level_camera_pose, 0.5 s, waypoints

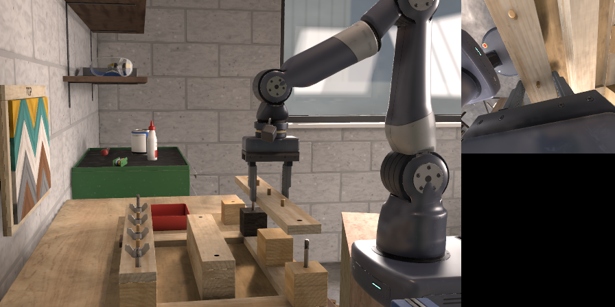R 81 221 1068, -1 100 1, -99 -1 -17, 57. Base. Camera 403, 0 13 99, 100 -1 0
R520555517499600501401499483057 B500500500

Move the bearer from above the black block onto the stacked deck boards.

R492559512499600501401499483045
